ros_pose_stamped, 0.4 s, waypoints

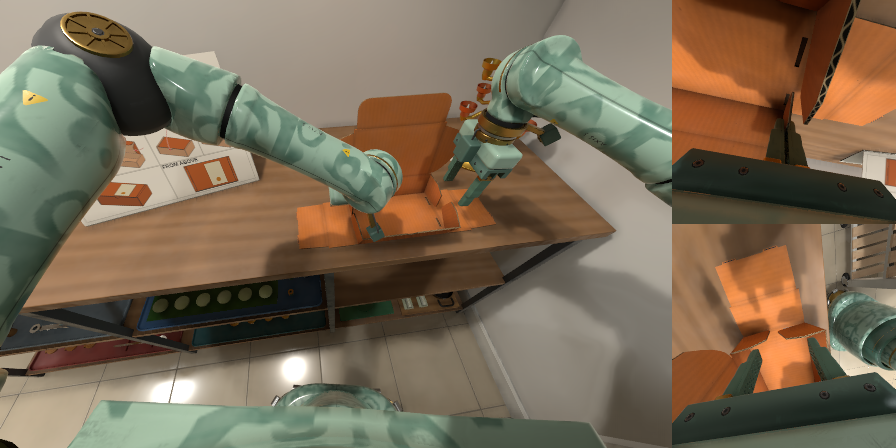R 541 -243 107, -2 6 -100, -99 -16 1, 64. L 562 -20 48, 60 9 -80, -16 99 0, 2. Base. Head 2 54. Camera 191 2 445, 59 2 -81, 3 -100 0
right_pose: {position: {x: 0.5412, y: -0.2429, z: 0.1066}, orientation: {x: -0.760, y: 0.649, z: 0.027, w: 0.017}}
right_gripper: {position: 0.0644}
left_pose: {position: {x: 0.5622, y: -0.0203, z: 0.0481}, orientation: {x: -0.077, y: 0.944, z: 0.024, w: 0.319}}
left_gripper: {position: 0.0022}
base: {forward: 0.0000, left: 0.0000, turn_left: 0.000}
head: {pan: 0.035, tilt: 0.942}

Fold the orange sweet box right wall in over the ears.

right_pose: {position: {x: 0.5436, y: -0.2396, z: 0.0843}, orientation: {x: -0.763, y: 0.645, z: 0.028, w: 0.017}}
left_pose: {position: {x: 0.5618, y: -0.0202, z: 0.0450}, orientation: {x: -0.077, y: 0.946, z: 0.024, w: 0.313}}
left_gripper: {position: 0.0000}
base: {forward: -0.0001, left: 0.0000, turn_left: 0.000}
head: {pan: 0.033, tilt: 0.942}
